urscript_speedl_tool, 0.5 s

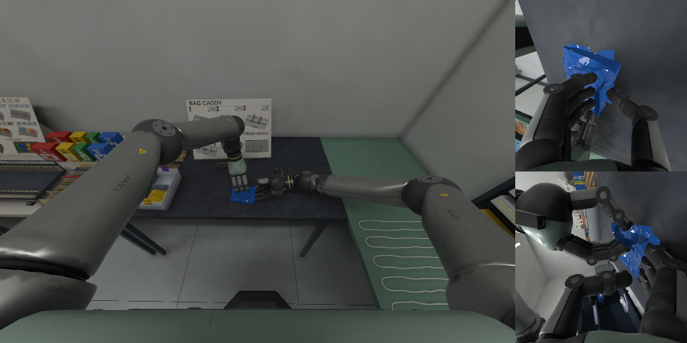R -28 597 431, -98 21 1, 21 98 0, 19, tips 0 27 111, 23 64 147, 0 64 147, -23 64 147. L -66 639 464, 18 94 -29, -1 30 95, 16, tips 0 17 145, 23 -15 147, 0 -16 147, -23 -15 147. Base. Head 0 49. Camera 1430, 0 76 66, 100 0 0

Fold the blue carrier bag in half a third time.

speedl(in_tool([0.000, 0.000, 0.001, 0.00, 0.00, 0.00]), a=5) # right
rq_move(213) # right
set_thumb([0.000, 0.000, 0.000]) # right
set_index([0.000, 0.000, 0.000]) # right
set_middle([0.000, 0.000, 0.000]) # right
set_ring([0.000, 0.000, 0.000]) # right
speedl(in_tool([0.004, 0.018, -0.007, -0.41, -0.19, 0.06]), a=5) # left
rq_move(185) # left
set_thumb([0.000, 0.008, 0.000]) # left
set_index([0.000, -0.011, 0.000]) # left
set_middle([0.000, -0.006, 0.000]) # left
set_ring([0.000, -0.011, 0.000]) # left
set_base([0.000, 0.000, 0.000])
set_head([0.00, 0.00])
